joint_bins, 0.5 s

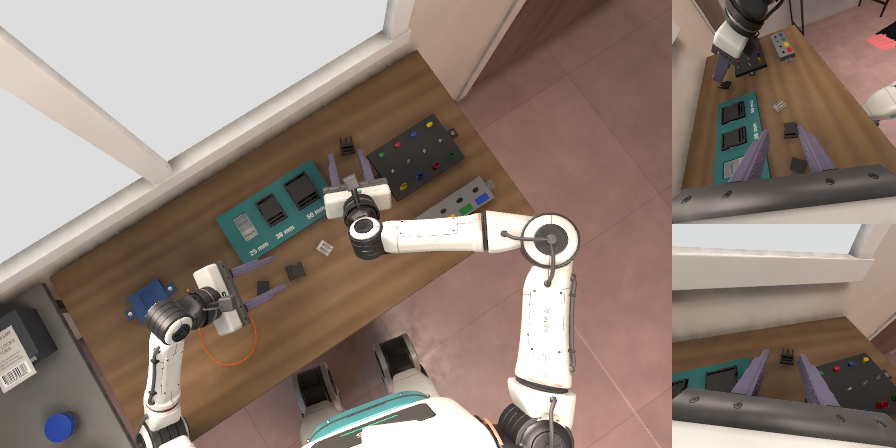R joints 97 29 -110 101 -140 72 99, 638 -142 859, 76 -13 -63, -17 -99 0, 53. L joints 35 31 -20 113 77 -95 140, 450 90 866, 13 -66 -74, -99 -7 -11, 53. Torso joints 259. Base. Camera 356 -19 1902, 14 -5 -99, -34 -94 0

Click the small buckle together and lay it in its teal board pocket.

119 127 123 110 122 114 126 106 121 120 126 99 143 131 103 105 130 128 128 128
